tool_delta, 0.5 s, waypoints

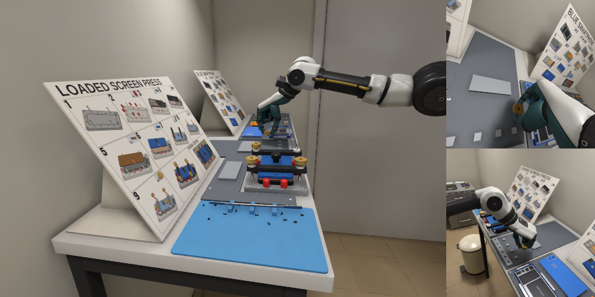R 145 195 781, -1 100 1, -75 -2 66, 9, tips 15 30 124, 16 64 125, 7 44 63, -10 41 57, -21 41 51. Base. Camera 240, -2 31 95, 100 6 0

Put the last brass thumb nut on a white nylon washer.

R563424460500500500491t501510497i501491498m500500500r500502499l500501499 B500500500
